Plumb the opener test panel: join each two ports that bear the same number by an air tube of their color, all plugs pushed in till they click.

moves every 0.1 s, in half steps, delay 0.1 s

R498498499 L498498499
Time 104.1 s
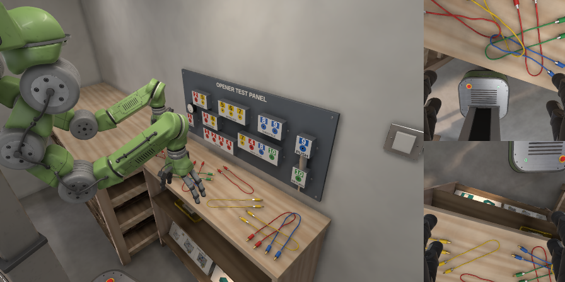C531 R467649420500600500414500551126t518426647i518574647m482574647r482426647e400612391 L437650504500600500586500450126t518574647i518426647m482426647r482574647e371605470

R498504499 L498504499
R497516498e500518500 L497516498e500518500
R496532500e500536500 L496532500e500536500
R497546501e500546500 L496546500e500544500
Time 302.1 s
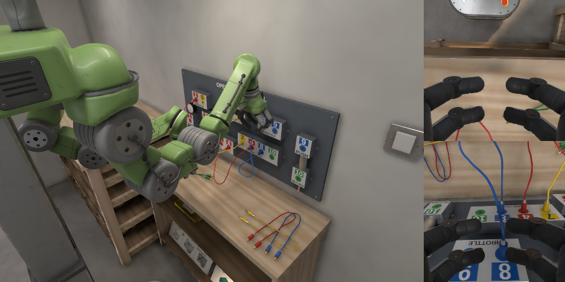C531 R536616465518597515435500576023t518480631i518519630m482519631r482481631e485596406 L461665464500600500434500575021t518519631i518482630m482482631r482518630e391617437

R528504382504500493500 L421542590
R540512384502500497500 L421536595
R544522389499500502500 L427534601
R542534393495500504500 L434536608
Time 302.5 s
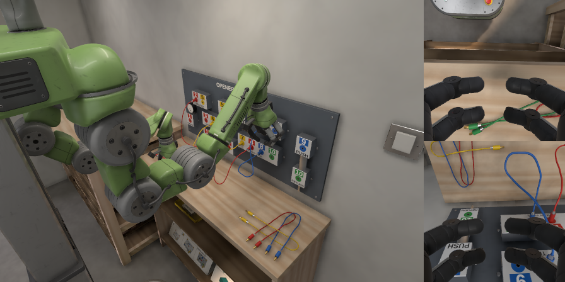C531 R543618441521596519435499576021t518482630i518518630m482518630r482482631e482602390 L444674483501600500434501575021t518519631i518482630m482482631r482518630e384620435

R536550400490500508500 L449538614502500501500
R527566407487500513500 L462542615
R517580417486500515500 L478540612
R510588427484500516500 L491536602
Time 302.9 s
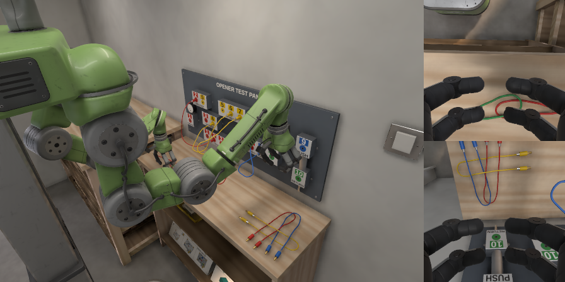C531 R550630419514598513435499576021t518482630i518518630m482518630r482482631e483606380 L434683507500600499434501575021t518519631i518482630m482482631r482518630e389622442

R503588439484498516500 L500524574
R501580452485498514500 L503514546
R498560464489500510500 L502504520
R496536479493500508500
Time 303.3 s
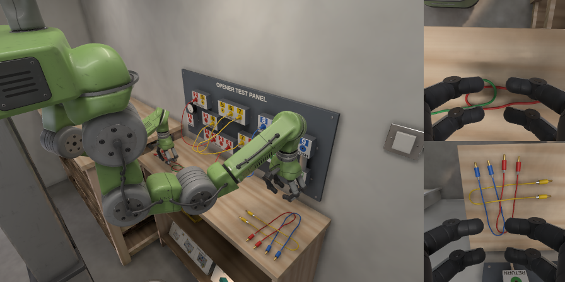C531 R551648407502600502434500575021t518482630i518518630m482518630r482482631e483611376 L434688521500600499434500575021t518519631i518482630m482482631r482518630e395623454

R497514489
hold
L499500502
hold
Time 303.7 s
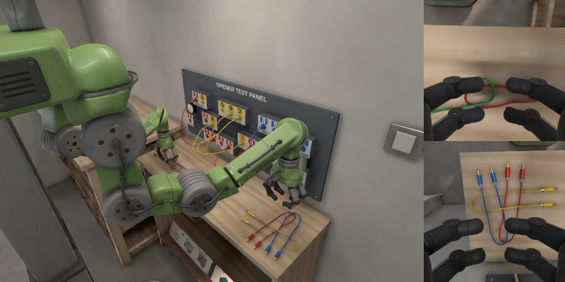C531 R551652405500600500434500575021t518482630i518518630m482518630r482482631e483612376 L434688521500600500434500575021t518519631i518482630m482482631r482518630e395623454

hold
R498500499 L500504500499500502500
L503512502
L506526506495500504500
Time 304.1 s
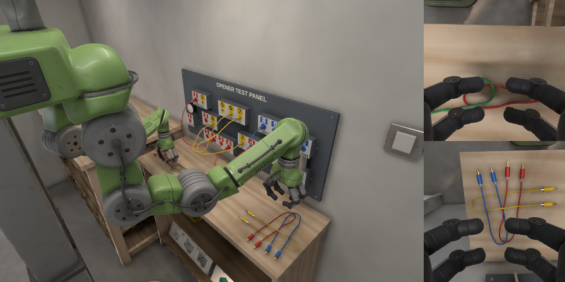C531 R551652405500600500434500575021t518482630i518518630m482518630r482482631e483612376 L434689522499600500434500575021t518519631i518482630m482482631r482518630e396623455

L508538507494500506500
L508544507495500504500
L504544505498500503500
L501532503499500502500
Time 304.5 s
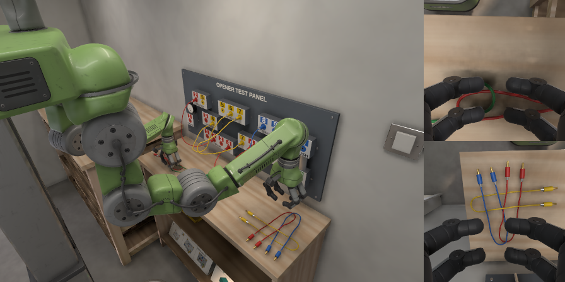C531 R551652406500600500434500575021t518482630i518518630m482518630r482482631e483612376 L436698523496600496434500575021t518519631i518482630m482482631r482518630e399624460

L500518500
L498506499
L499502497
hold
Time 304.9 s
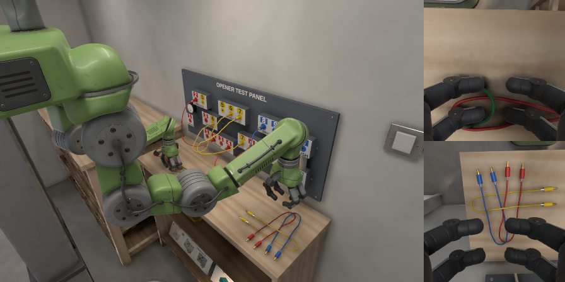C531 R551652405500600500434500575021t518482630i518518630m482518630r482482631e483612376 L436702524495600495434500575021t518519631i518482630m482482630r482518630e400625461

Lm500499500
Lt500497499i500503500m500502500r500498500
Lt500495499i500505500m500505500r500495500
Lt500495500
Lt500496500i500505500m500504500r500496500
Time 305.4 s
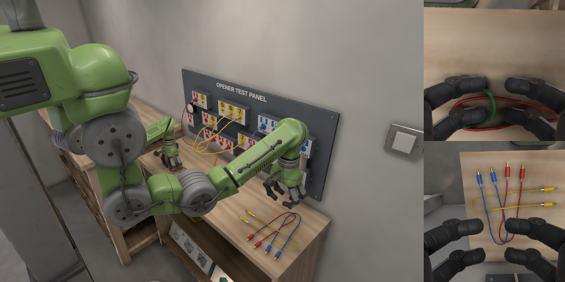C531 R551652406500600500434500575021t518482630i518518630m482518630r482482631e483612376 L436702524495600496434500575016t518516630i518484631m482484630r482517630e400625461

Lt500497500i500505500m500504500r500496500
Lt500497500i500505500m500504500r500496500
Lt500497500i500505500m500504500r500496500
Lt500497500i500505500m500504500r500496500
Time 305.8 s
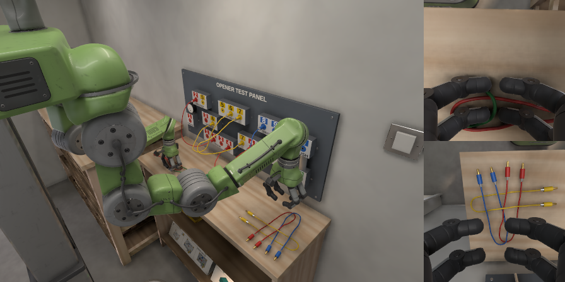C531 R551652405500600500434500575021t518482630i518518630m482518630r482482631e483612376 L436702523495600496434500575006t518512630i518490631m482489630r482512630e400625461

Lt500496500i500505500m500504500r500496500
Lt500496500i500505500m500505500r500495500
Lt500496500i500505500m500505500r500495500
Lt500496500i500506500m500505500r500495500
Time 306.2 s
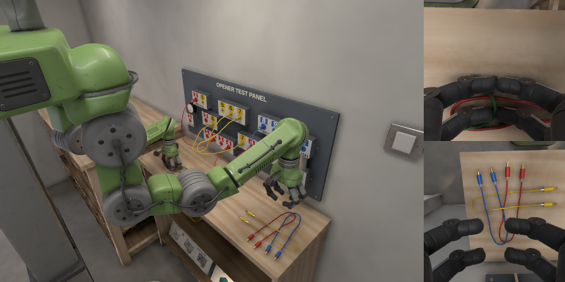C531 R551652405500600500434500575021t518482630i518518630m482518630r482482631e483612376 L436702524495600496434500575000t518508631i518494631m482491631r482509631e400625461

Lt500495499i500505499m500506499r500494499
Lt500494499m500501499r500499499
hold
Lt500498498i500505497m500503498r500497498
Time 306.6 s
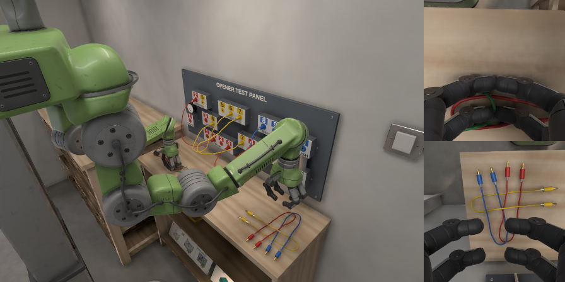C531 R551652405500600500434500575021t518482630i518518630m482518630r482482631e483612376 L436701524495600496434500575000t518507633i518495633m482492632r482508632e400625461

R498498499 Lt500496496i500509495m500507497r500493497
Lt500494494i500512492m500510495r500490495
Lt500491494i500515490m500513493r500487493
hold
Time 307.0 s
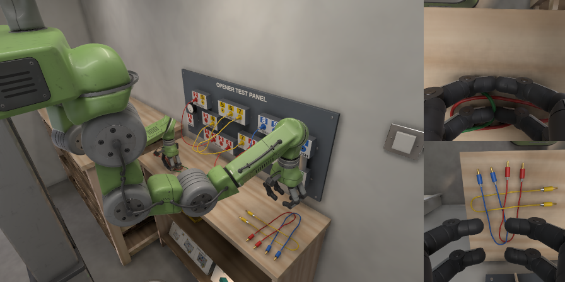C531 R551652405500600500434500575021t518482630i518518630m482518630r482482631e483612376 L436701524495600496434500575000t518506632i518495633m482493631r482508631e400625461

Li500514491
Lt500492494
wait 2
L498490496
L498482492
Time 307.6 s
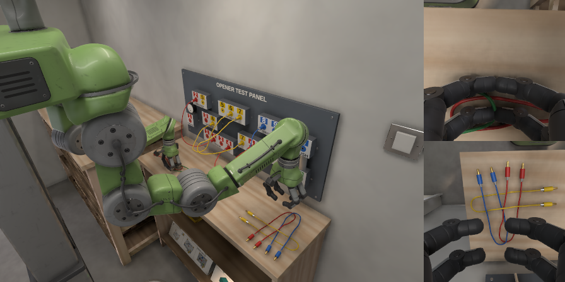C531 R551652405500600500434500575021t518482630i518518630m482518630r482482631e483612376 L436702524495600496434500575000t518506631i518496632m482494631r482506631e400625461

L498472476500498500500
L498468457500496500500
L499474439501488498500
L498484429504480498500
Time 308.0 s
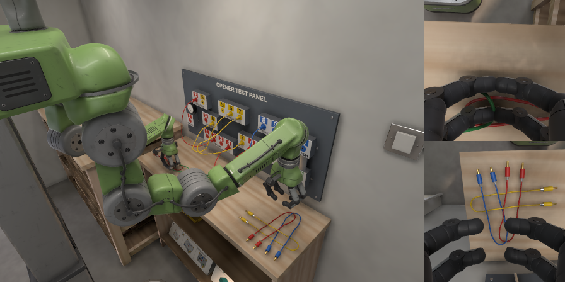C531 R551652406500600500434500575021t518482630i518518630m482518630r482482631e483612376 L436696518495600496433500574000t519506631i518496632m482495630r482506630e397625456

L499492427505474496500
L501496436506472494500
L501498454503478495500
L498500471501486498500
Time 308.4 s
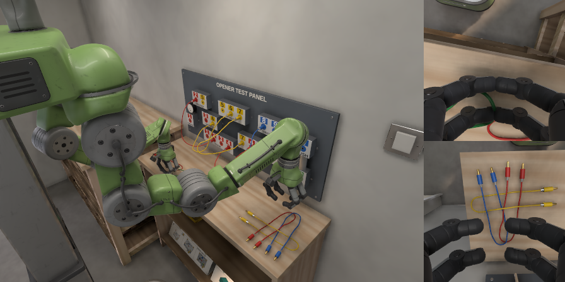C531 R551652405500600500434500575021t518482630i518518630m482518630r482482631e483612376 L436694504499600500421499561000t519506631i518496632m482494631r482506630e390627443

L499502486501492498500
hold
hold
hold
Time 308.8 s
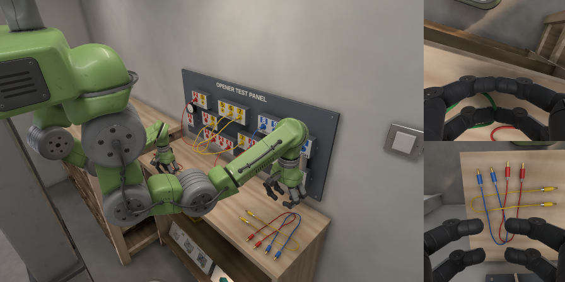C531 R551652406500600500434500575021t518482630i518518630m482518630r482482631e484612376 L436694500500600501417500555000t519506631i518496632m482494631r482506630e388627439

hold
hold
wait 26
L501494487500494500500
L506490471500486500500
